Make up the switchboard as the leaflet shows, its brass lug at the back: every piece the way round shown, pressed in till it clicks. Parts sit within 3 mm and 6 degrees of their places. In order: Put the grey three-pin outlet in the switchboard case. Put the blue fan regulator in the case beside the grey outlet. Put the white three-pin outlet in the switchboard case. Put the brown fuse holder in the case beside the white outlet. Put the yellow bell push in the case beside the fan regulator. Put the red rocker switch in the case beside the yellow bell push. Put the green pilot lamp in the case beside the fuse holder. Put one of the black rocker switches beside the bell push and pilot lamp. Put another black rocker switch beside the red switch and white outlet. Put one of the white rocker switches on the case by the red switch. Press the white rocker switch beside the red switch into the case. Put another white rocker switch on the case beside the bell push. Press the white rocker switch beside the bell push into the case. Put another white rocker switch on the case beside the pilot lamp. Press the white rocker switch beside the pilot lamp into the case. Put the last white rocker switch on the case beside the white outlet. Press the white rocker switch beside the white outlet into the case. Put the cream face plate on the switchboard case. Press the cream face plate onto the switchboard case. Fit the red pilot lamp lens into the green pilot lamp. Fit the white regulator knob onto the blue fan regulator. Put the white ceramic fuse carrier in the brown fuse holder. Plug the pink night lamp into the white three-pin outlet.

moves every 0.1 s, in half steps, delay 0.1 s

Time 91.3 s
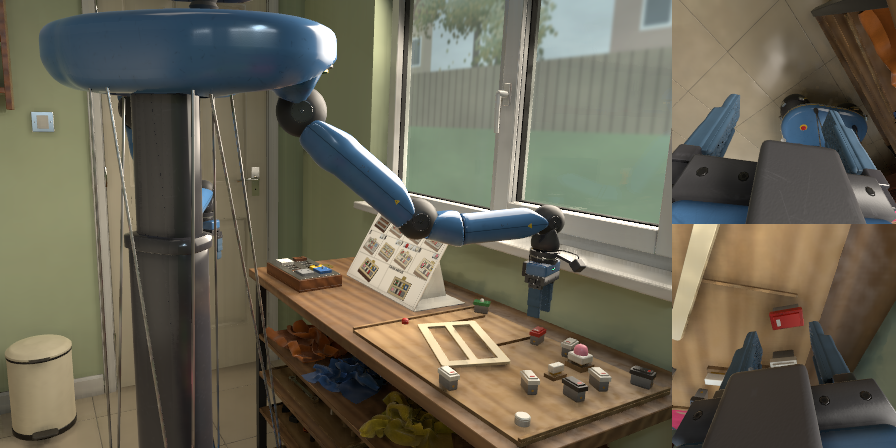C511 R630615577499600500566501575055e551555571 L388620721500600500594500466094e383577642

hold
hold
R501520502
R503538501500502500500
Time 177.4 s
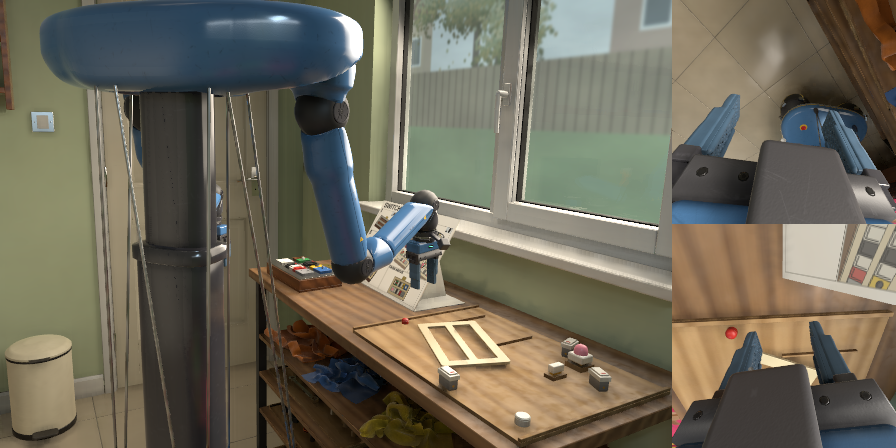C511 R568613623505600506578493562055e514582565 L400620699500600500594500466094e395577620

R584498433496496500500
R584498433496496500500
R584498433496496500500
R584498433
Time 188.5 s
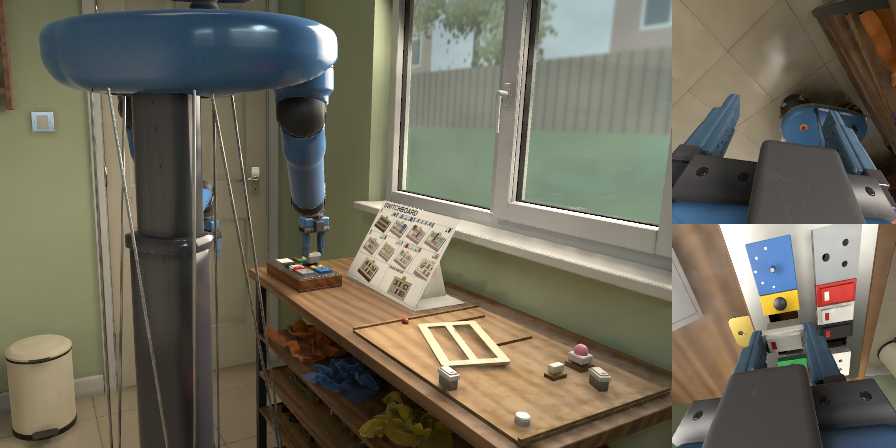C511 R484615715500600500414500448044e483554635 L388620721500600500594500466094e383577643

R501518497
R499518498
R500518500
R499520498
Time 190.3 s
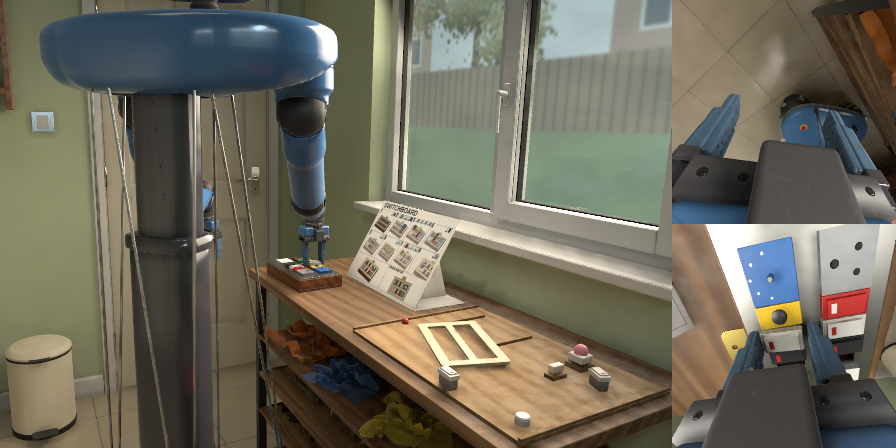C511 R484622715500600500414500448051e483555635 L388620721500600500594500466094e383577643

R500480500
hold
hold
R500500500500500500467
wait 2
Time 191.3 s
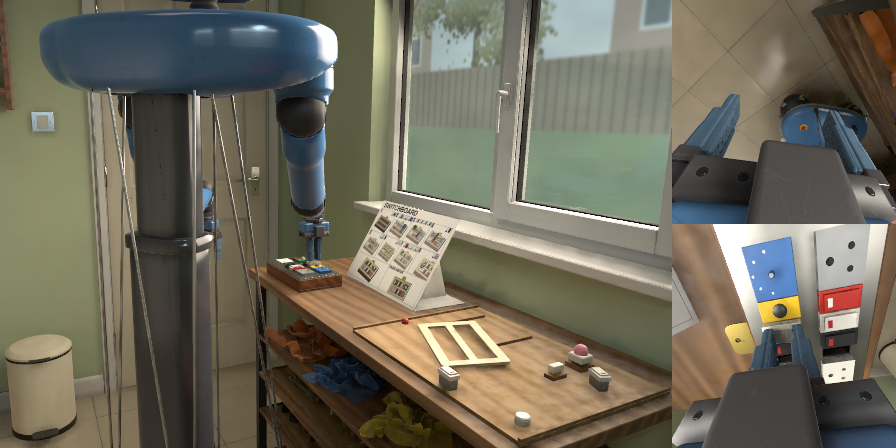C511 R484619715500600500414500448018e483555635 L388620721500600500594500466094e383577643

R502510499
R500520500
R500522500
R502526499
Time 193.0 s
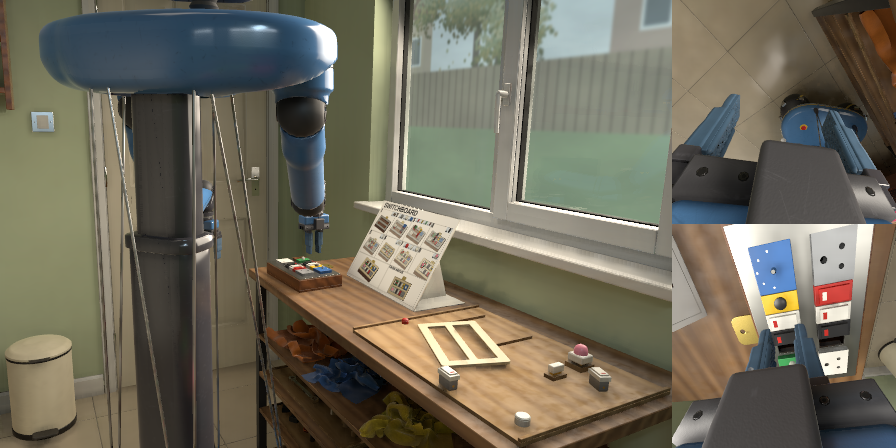C511 R484613715501600500414500448032e483555635 L388620721500600500594500466094e383577643

hold
hold
B499499500
R500500500 B494494500
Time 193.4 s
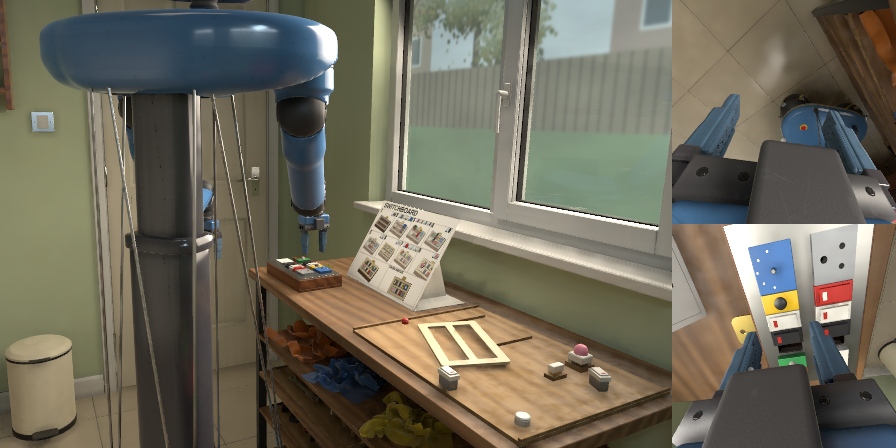C511 R484613715500600500414500448055e483555635 L388620721500600500594500466094e383577643

B486484500
B478474500
B473469500
B472468500
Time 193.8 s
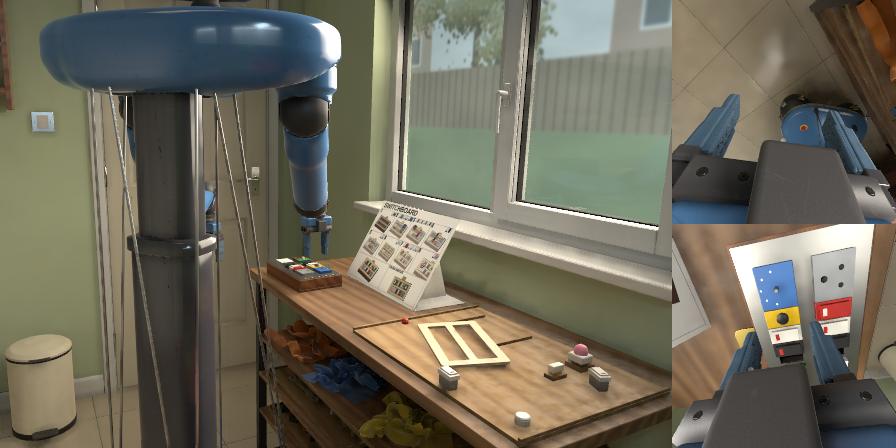C511 R487613708501600499414500448055e487555627 L391621714500600499594499466094e388577635

B475471500
B482479500
B491490500
hold
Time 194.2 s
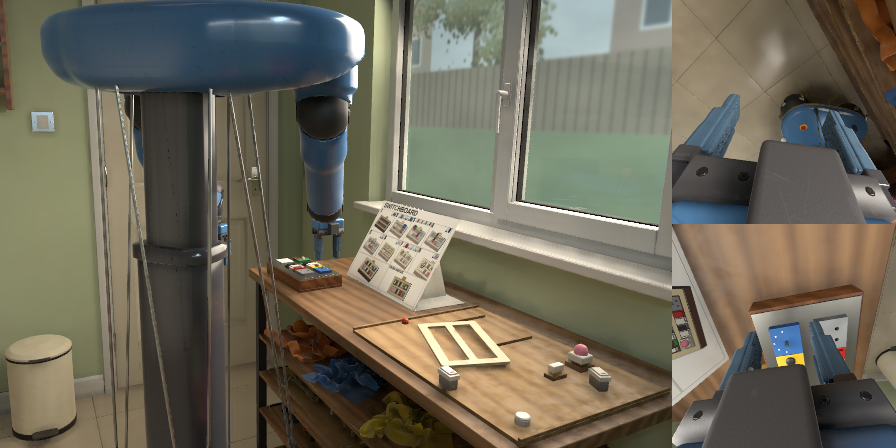C511 R497612692500600501414500448055e495555613 L401619698500600501594501466094e396577621

hold
hold
hold
hold
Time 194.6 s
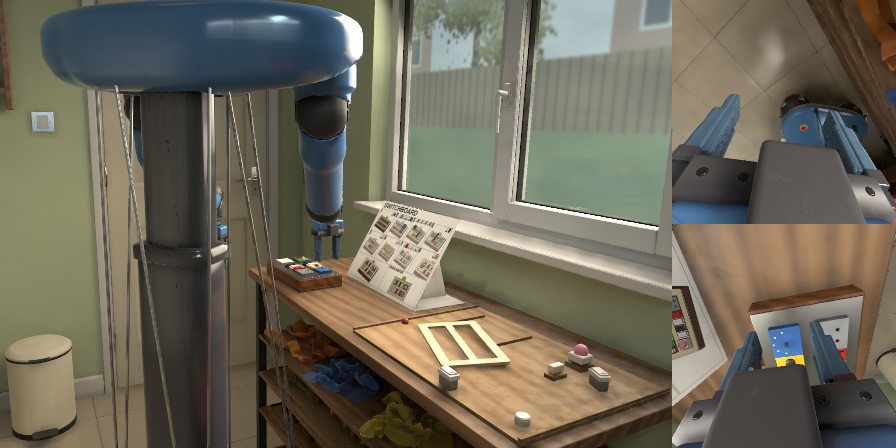C511 R496613693501600500414500448055e495555612 L400621699500600500594500466094e396577620

hold
hold
hold
hold
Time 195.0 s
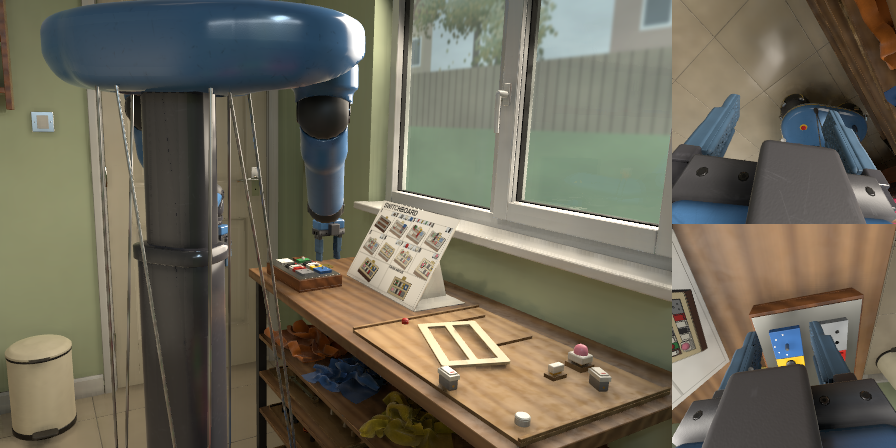C511 R497613692500600500414500448055e496555612 L401620698500600500594500466094e396577620

R521498475500496500500
R546498446502490499500
R561500428503486501500
R567500421503484501500
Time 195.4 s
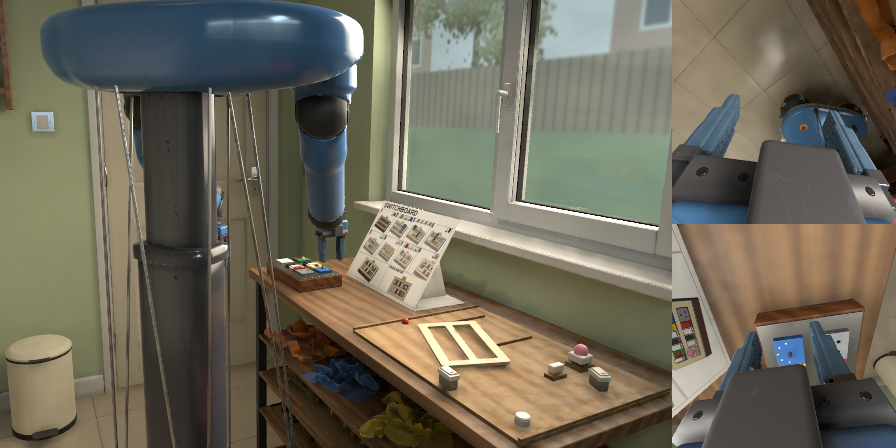C511 R501613687501600501416501445055e497561607 L400621699500600500594500466094e396577620

R569500420502484499500
R569502420501486497500
R571502419501486497500
R571500419503484497500
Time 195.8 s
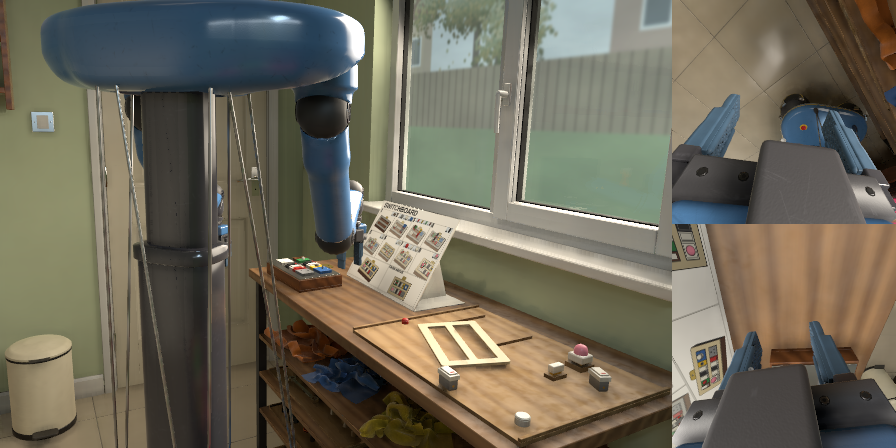C511 R516613670501600503423503436055e503573591 L400620698500600500594500466094e396577620

R571498419503484497500
R571500419503484497500
R571500419503484497500
R569500420502484495500
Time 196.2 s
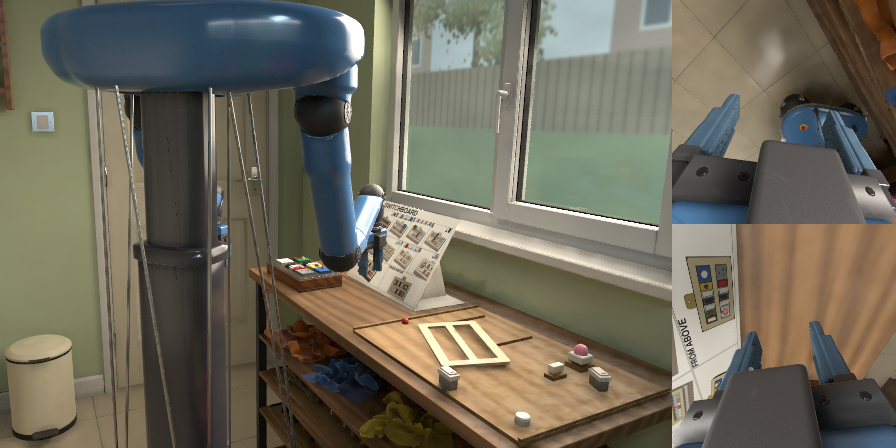C511 R531613652502600506432506427055e506579576 L400620698500600500594500466094e396577620

R569500420500484496500
R571500419500484496500
R571500419499486494500
R569500420497486495500
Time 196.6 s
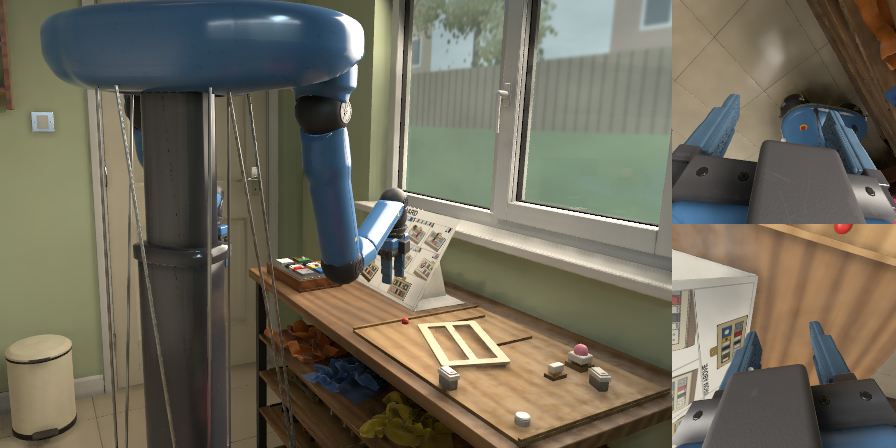C511 R547613634504600509442510419055e507583565 L400620698500600500594500466094e396577620

R571500419497484495500
R571500419496484495500
R568500418496486495500
R570500417496486495500
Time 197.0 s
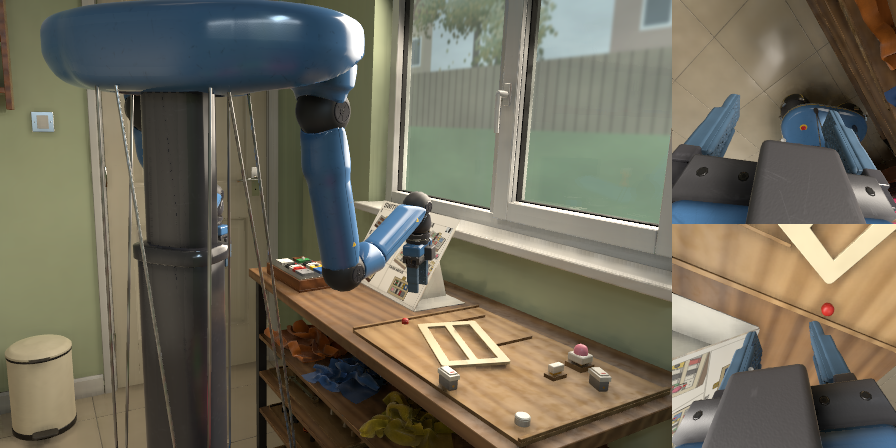C511 R562613616507599508452510413055e508584557 L400620698500600500594500466094e396577620

R571500419494484496500
R571500419494484496500
R571500419495486498500
R571500419495486498500
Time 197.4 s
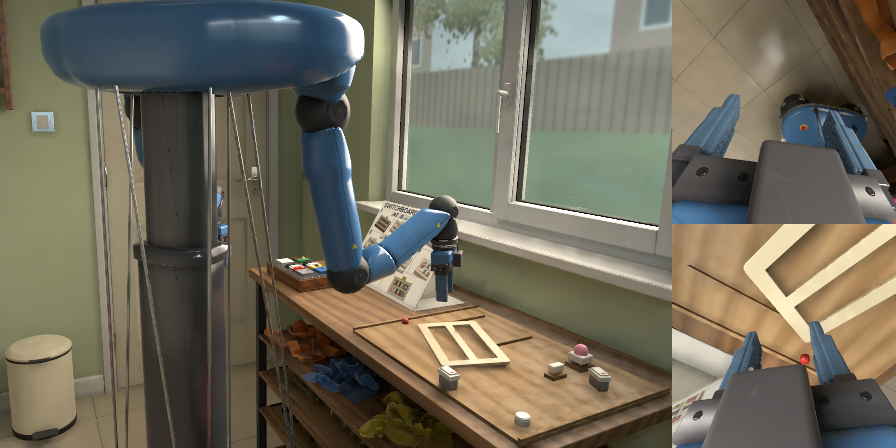C511 R578613598509599506463509408055e511584554 L400620698500600500594500466094e396577620

R569498420495484498500
R568500418493484499500
R570500417494486501500
R570500417495486503500
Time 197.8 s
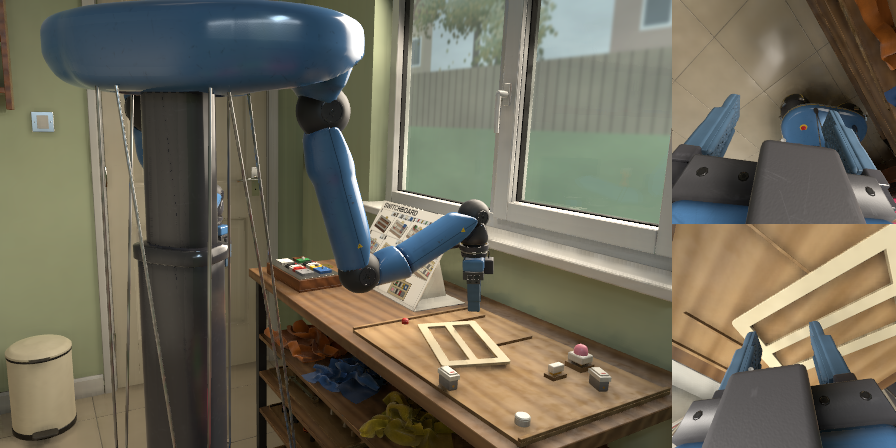C511 R593613580509600504474506404055e518583552 L400620698500600500594500466094e396577620

R571498419495484503500
R569498420495484503500
R568498418497486503500
R568498418497486503500
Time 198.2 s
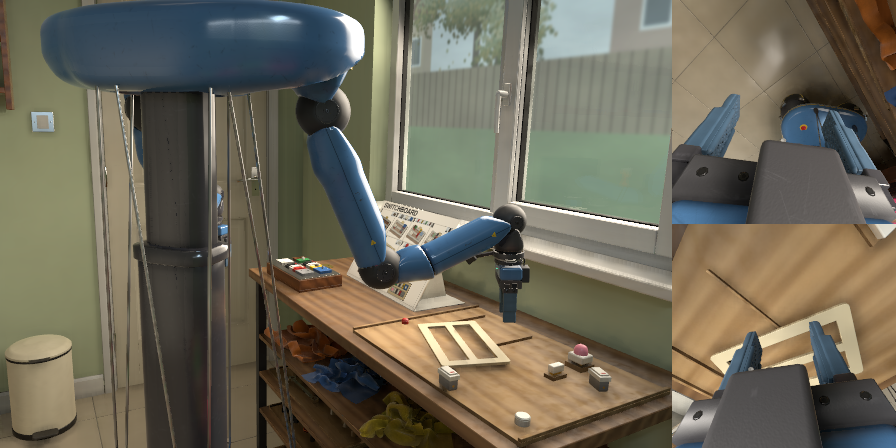C511 R608613562506600501485502401055e530579549 L400620698500600500594500466094e396577620

R569498420497484503500
R567500421497484503500
R567500421499484503500
R565498422499486503500
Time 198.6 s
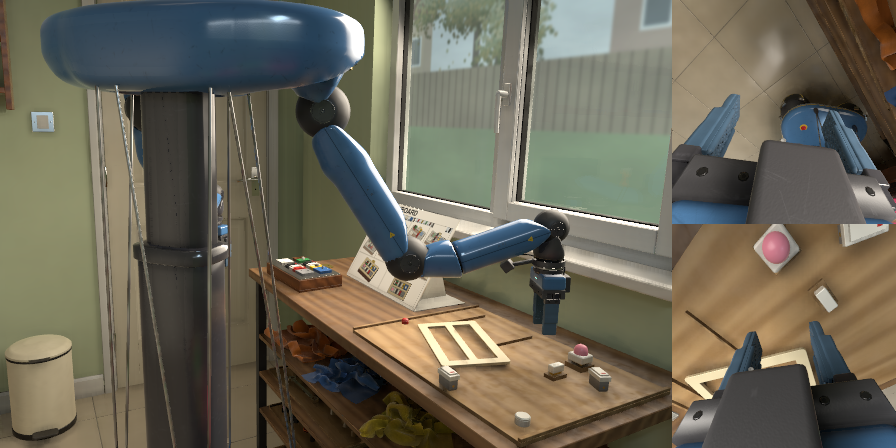C511 R623613544502600500497500400055e544572544 L400620698500600500594500466094e396577620

R564498424498486501500
R559502431498486501500
R548508443500490500500
R539510456500492500500
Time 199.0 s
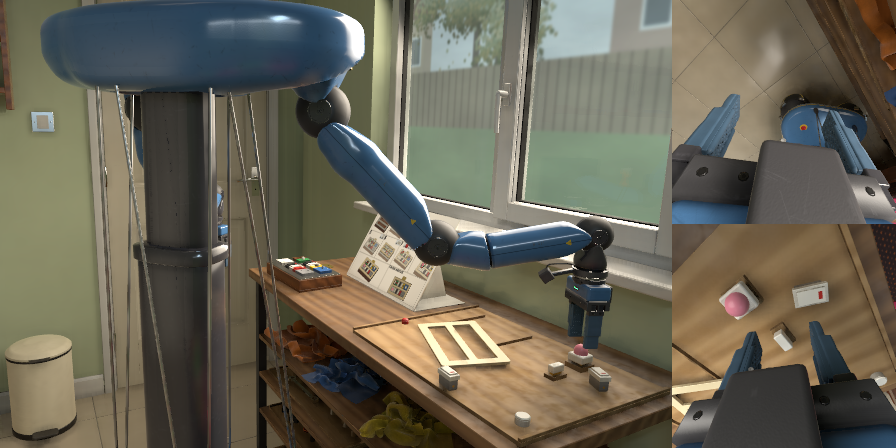C511 R637613528500600500509500400055e558561536 L400620698500600500594500466094e396577620

R522506477
hold
R500500500499500498500
hold
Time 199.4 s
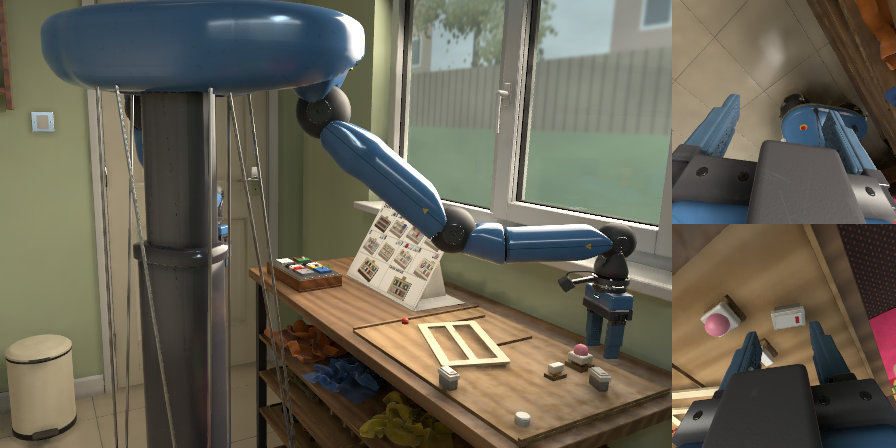C511 R642615521499600500512500401055e564554533 L400620698500600500594500466094e396577620

R500504500
R500520496
R500538491500502500500
R499542494
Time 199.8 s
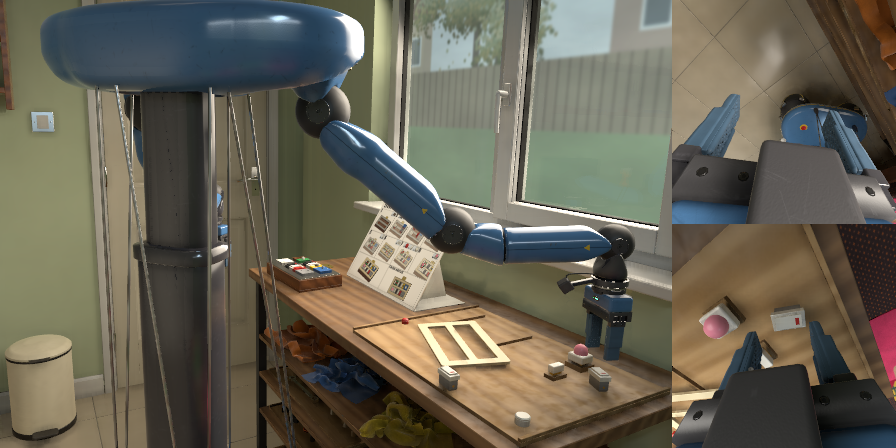C511 R642617521500600500512500401055e563555533 L400620698500600500594500466094e396577620

R499538498
R500532500499500498500
R500526500
R500516500
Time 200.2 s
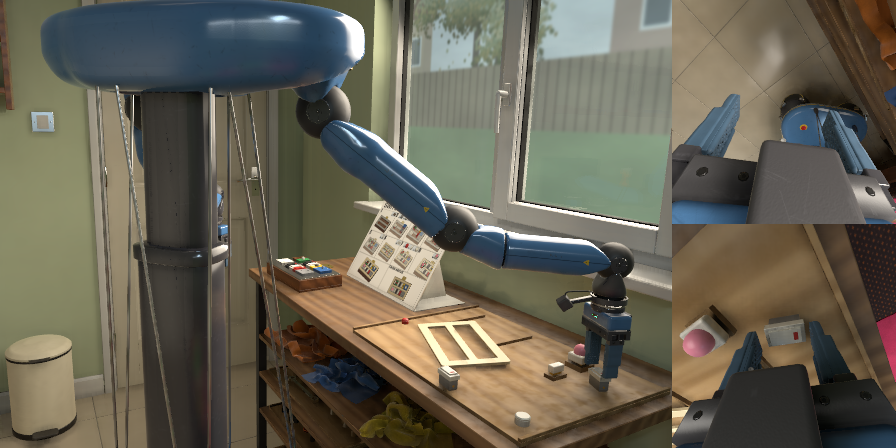C511 R642626520500600500511500401055e564553533 L400620698500600500594500466094e396577620

hold
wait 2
R500500500500500500460
R500500500500500500460
R500498500500500500460
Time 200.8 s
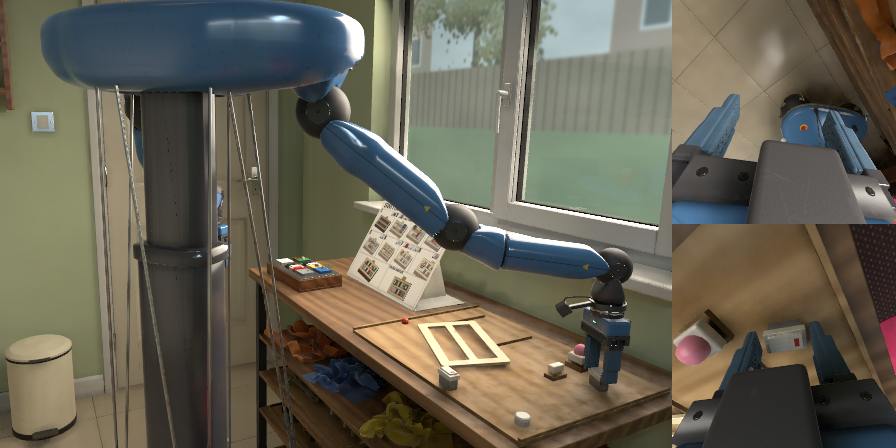C511 R642628520500600500511500401055e565553533 L400620698500600500594500466094e396577620

hold
hold
R498500501500500500490
R498486501500500500490
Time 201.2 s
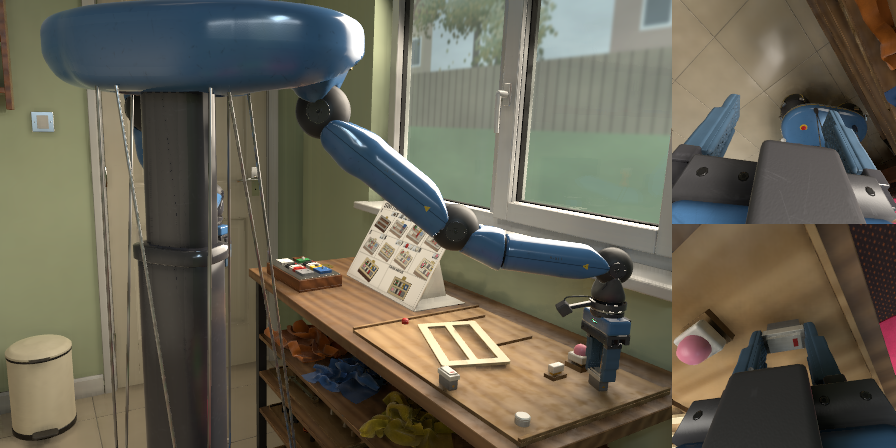C511 R642627520500600500511500401044e565553533 L400620698500600500594500466094e396577620

R498462501500500500490
R493440510499498498500
R484430523499492498500
R468436541499486498500
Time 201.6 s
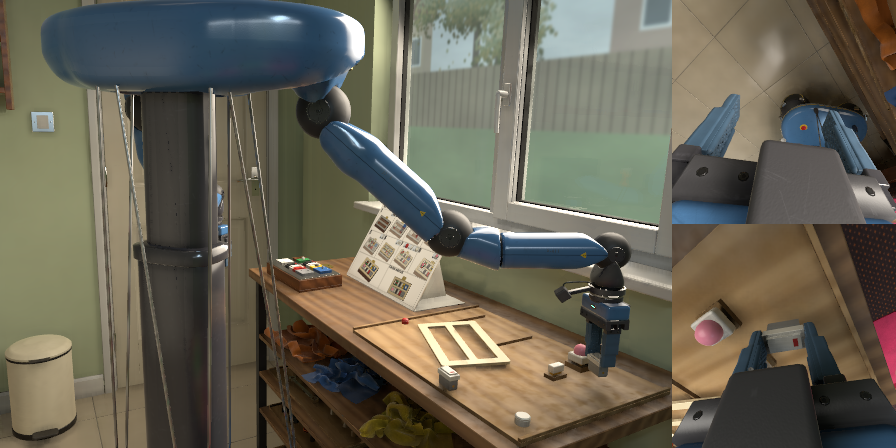C511 R641618522502600499513499401044e562556533 L401620698500600500594500466094e396577620

R454450558501480497500
R443470572501476497500
R438486581499472498500
R436496586498470496500
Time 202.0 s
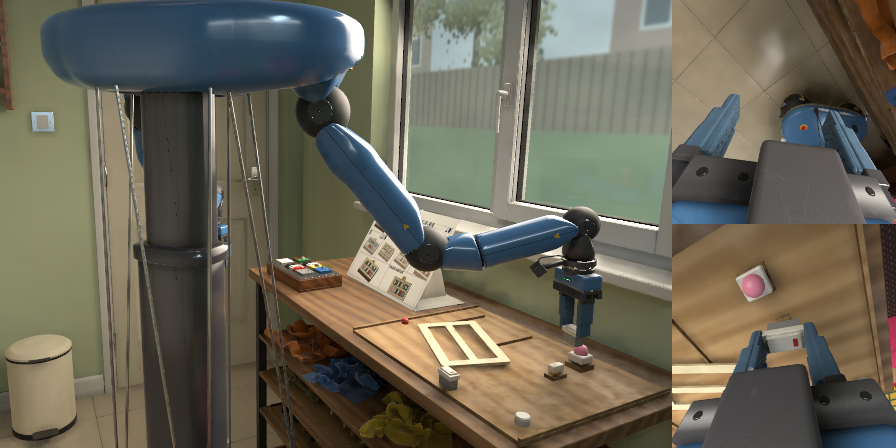C511 R631608535505600500528498404044e552566539 L400620698500600500594500466094e396577620

R436498586500470496500
R434500587500470496500
R434500587500470496500
R434502587502470495500
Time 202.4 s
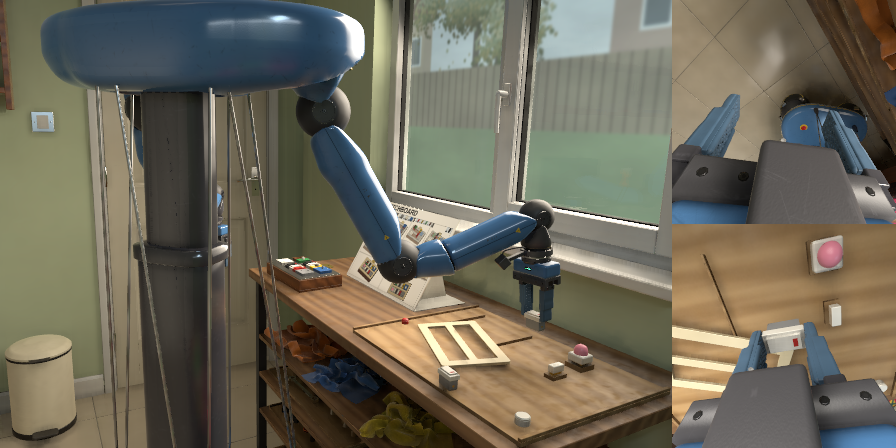C511 R617608555509600500549496413044e538575547 L400620698500600500594500466094e396577620

R434502587502470495500
R434500587502470495500
R434500587501470497500
R434500587501472497500
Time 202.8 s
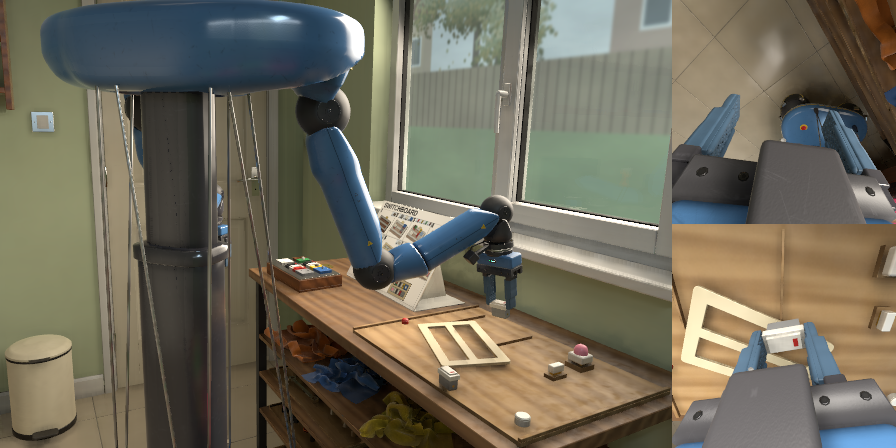C511 R602608574513599503568494427044e525581551 L400620698500600500594500466094e396577620

R434500587501472497500
R434500587502470499500
R434500587503470501500
R434500587503470501500
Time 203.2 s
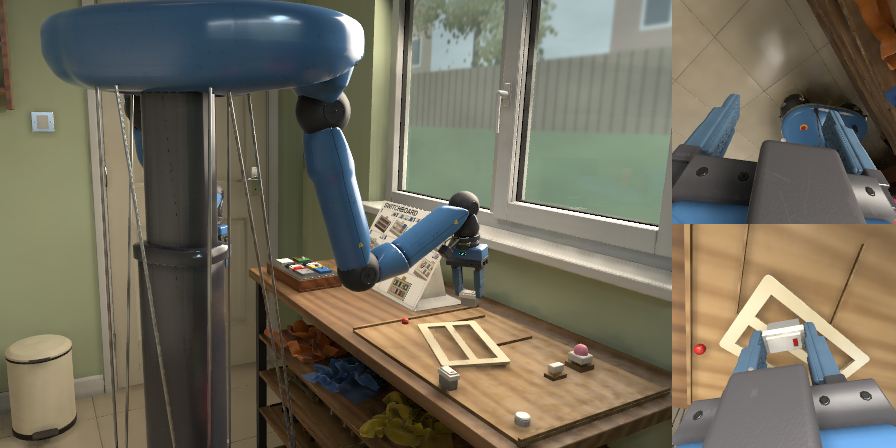C511 R588608593513599506582493443044e516583554 L400620698500600500594500466094e396577620

R434500585501470502500
R434500585501470502500
R433500588500470500500
R433500588500472500500
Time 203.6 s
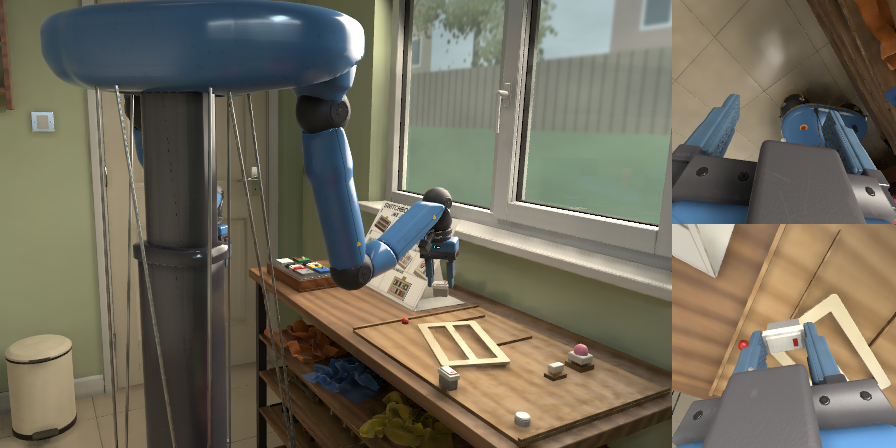C511 R573608612511599509593493464044e512584558 L400620698500600500594500466094e396577620

R434498587501472502500
R434498585501470502500
R434500587499470503500
R434500585497470503500
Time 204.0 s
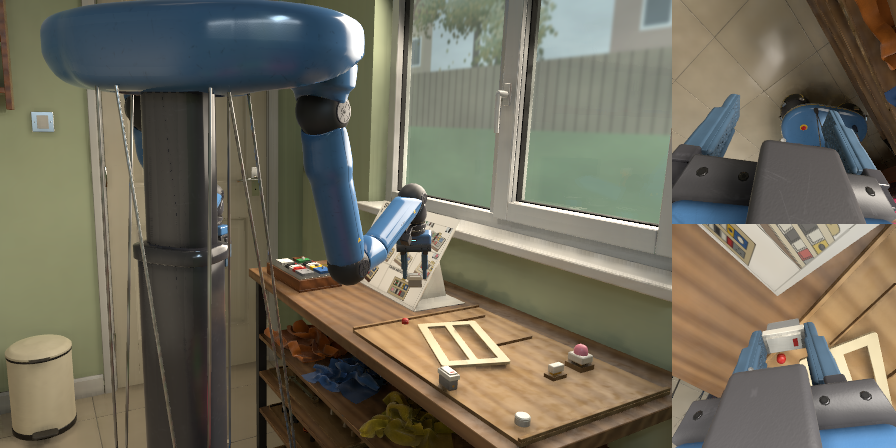C511 R558608632509599511599493485044e511583564 L400620698500600500594500466094e396577620

R434498585497470503500
R434500585497472503500
R434500585496472502500
R434498585496470502500
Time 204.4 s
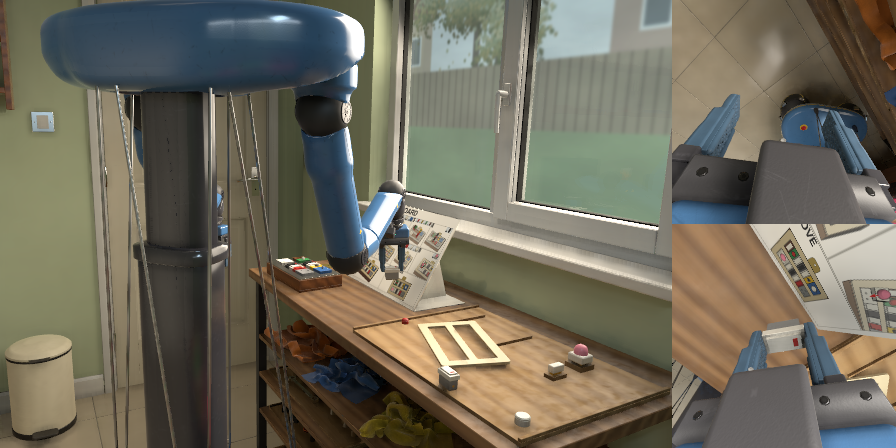C511 R543608651504599509600495507044e510579575 L400620698500600500594500466094e396577620

R433498584495470503500
R433498584495472503500
R433498584495472503500
R437498579496472502500
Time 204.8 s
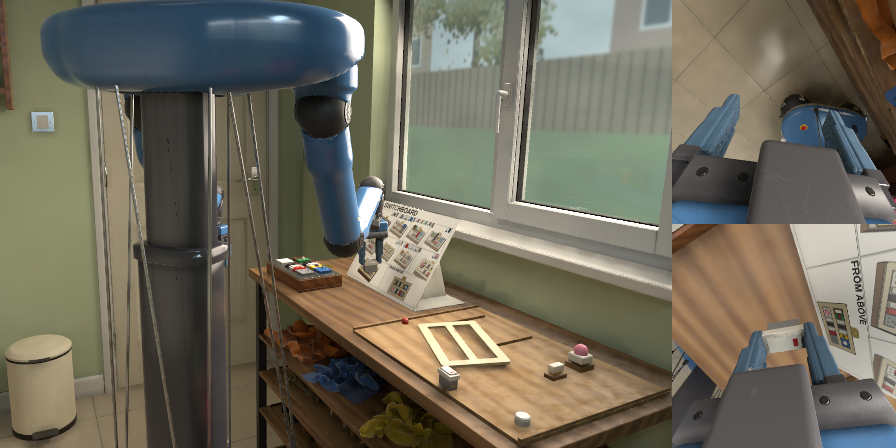C511 R528608669501600505595497530044e508573590 L400620698500600500594500466094e396577620

R440498576496472502500
R448498568496476502500
R458498557497482499500
R473498537498488501500
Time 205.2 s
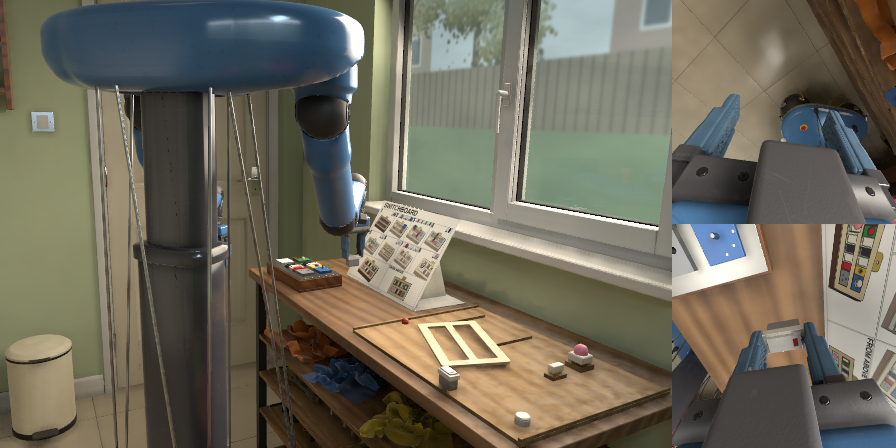C511 R515608685500600501588500548044e505562605 L400620698500600500594500466094e396577620

R489498514
hold
hold
hold
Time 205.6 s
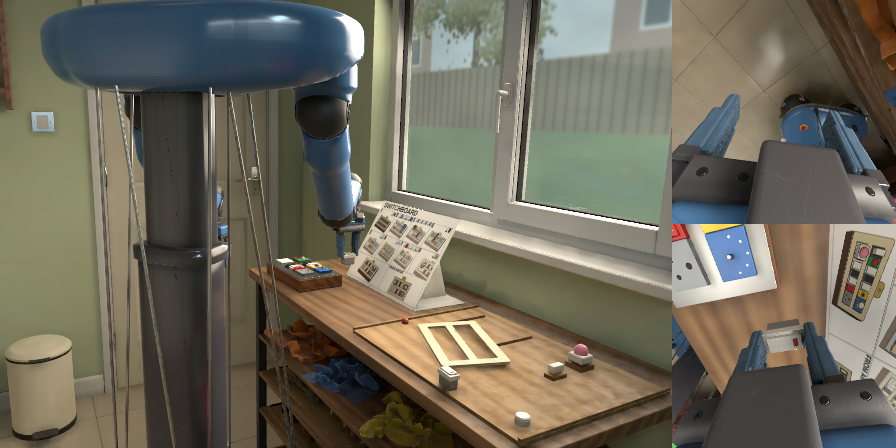C511 R513608689499600501586500551044e503558609 L400620698500600500594500466094e396577620

B501503500
B506512500
B512524500
B518535500
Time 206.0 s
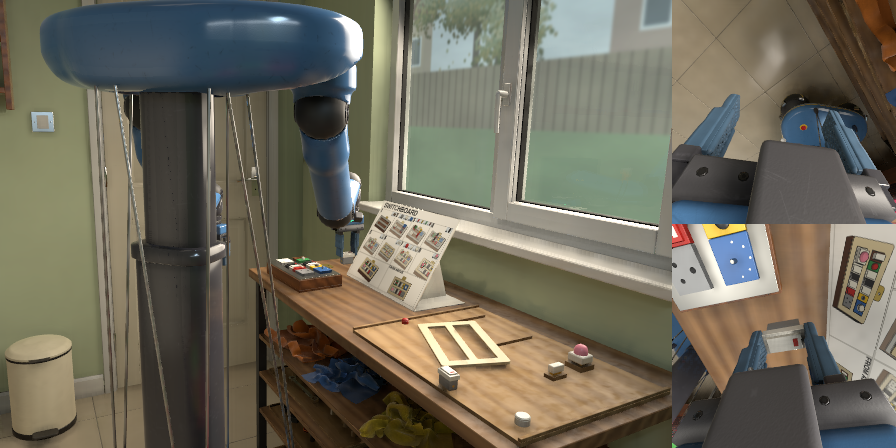C511 R511608690499600501586500551044e502558611 L398619700500600500594501466094e394577622

B523544501
B526551501
B527553500
B526551500
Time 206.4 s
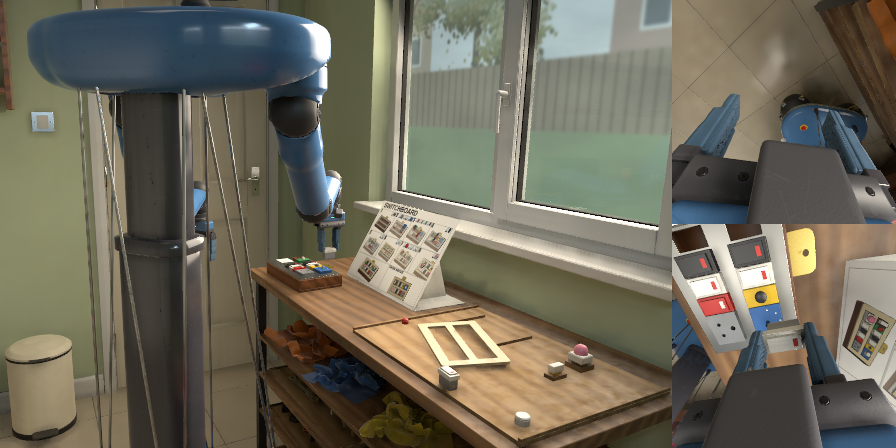C511 R494608708499600501586500551044e487558626 L382621718500600500594500466094e380577637

B524547501
B520539500
B515529500
B509518500
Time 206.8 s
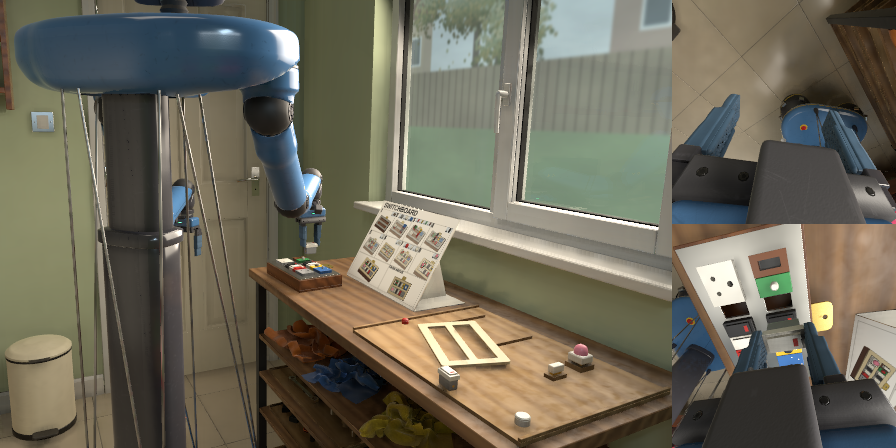C511 R479608724500600500586500551044e471558643 L366621734500600500594500466094e364577654

hold
hold
R507508490 B500500500
R505522491
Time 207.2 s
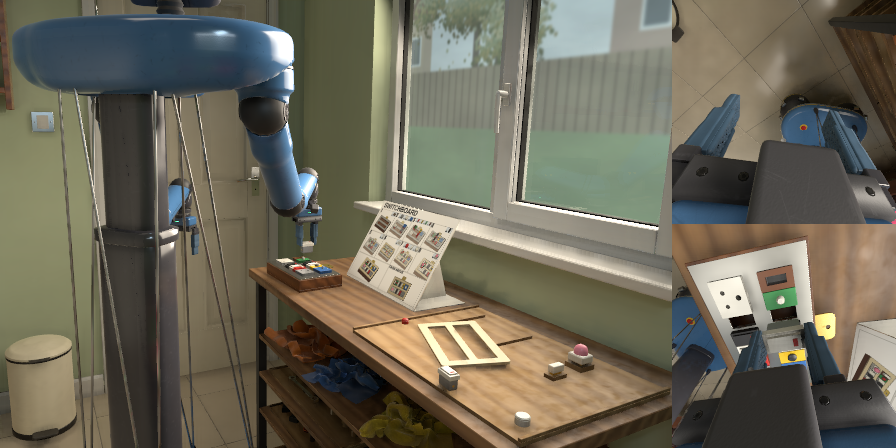C511 R477608726499600501586500551044e468558647 L365620736500600500594500466094e360577658

R498528496
R496522502
R498512501
hold
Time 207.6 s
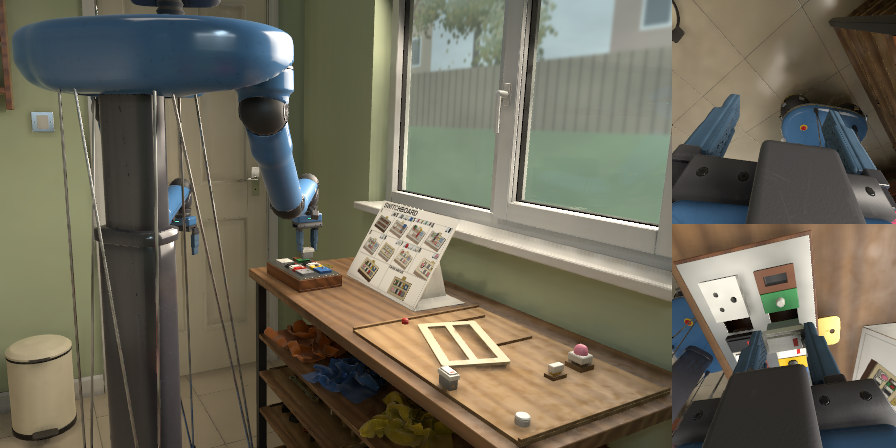C511 R477614726500600500586500551044e468559646 L364621736500600500594500466094e360577658

hold
hold
R498506501500498500500
R499512503
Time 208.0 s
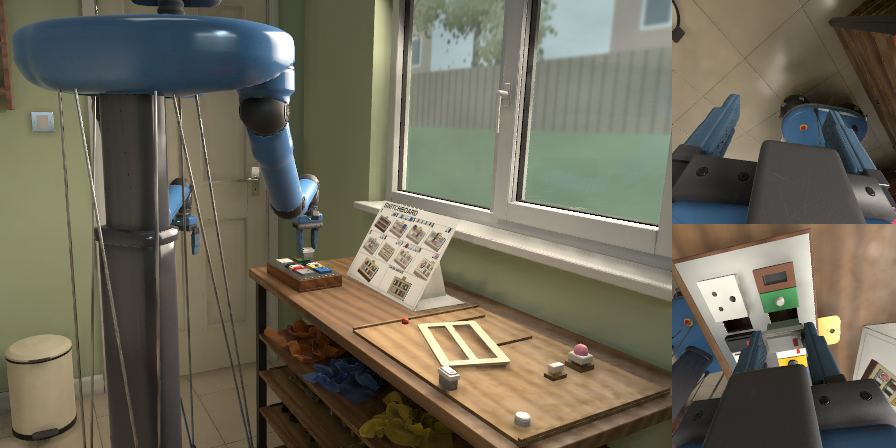C511 R477614725499600501586500551044e468559646 L365620736500600500594500466094e360577658

R499514503
R498514501
R500514500
R500514500
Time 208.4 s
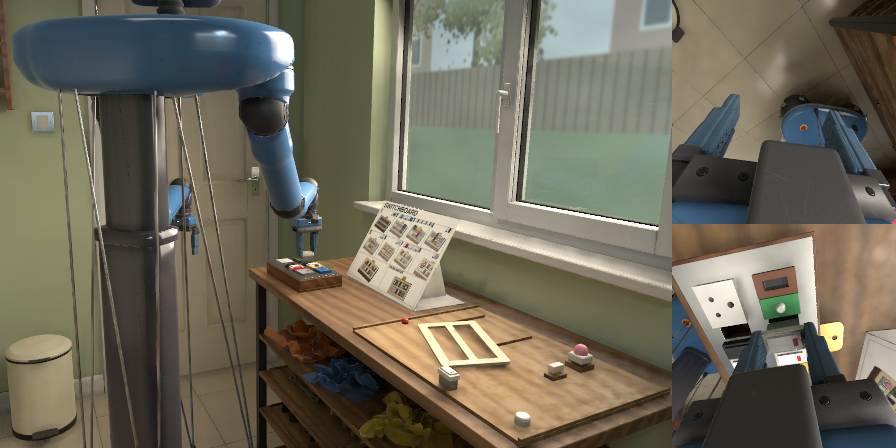C511 R477617726499600501585500552044e467559646 L364620736500600500594500466094e360577658

R500516500
R500516500
R500522500
R500528500
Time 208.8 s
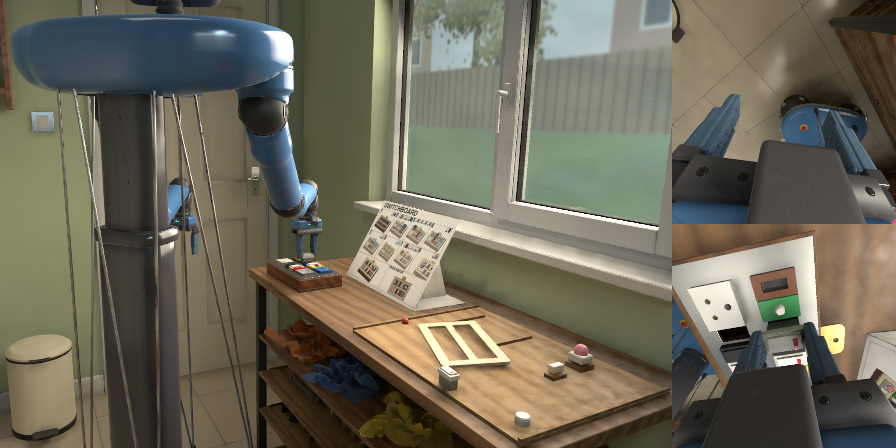C511 R477619726500600501585500552044e467558647 L364620736500600500594500466094e360577658

R500530500
hold
hold
hold
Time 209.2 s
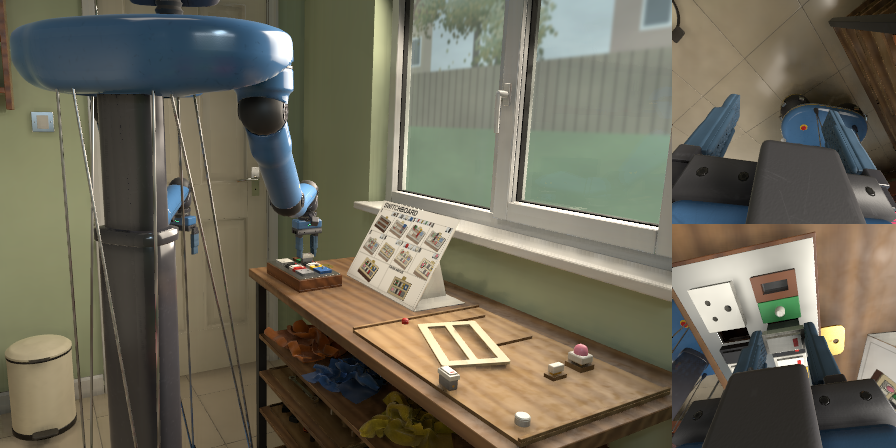C511 R477619726500600501585500552044e467557647 L364620736500600500594500466094e360577658

R501516497
R502504495
R505490491
R507492490
